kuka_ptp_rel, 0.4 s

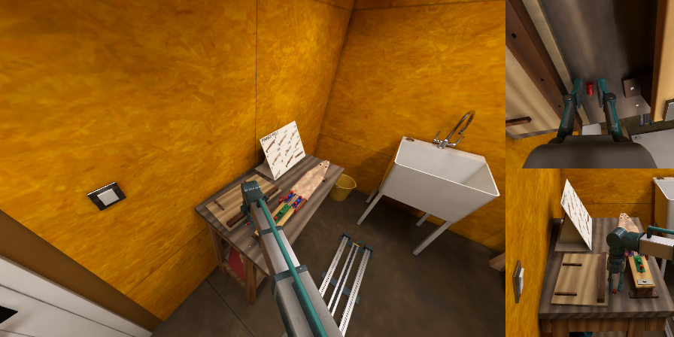R joints -58 88 113 113 0 -88 75, 414 581 26, 0 0 -100, -29 -96 0, 24. Torso joints 646. Base. Camera 20 226 788, 60 51 -62, 65 -76 0

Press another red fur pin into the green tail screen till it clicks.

PTP_REL {A1 0.01, A2 -0.43, A3 0.2, A4 0.2, A5 0.00, A6 0.43, A7 -0.01}
